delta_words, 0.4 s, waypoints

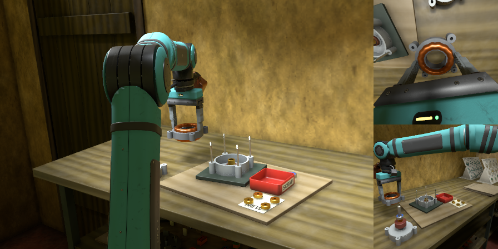R -27 384 1400, 0 100 0, -85 0 52, 87. Camera 509, -2 26 96, 100 7 0

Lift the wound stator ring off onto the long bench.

R left 14 down 67 away 17 tipaway 0 close 10
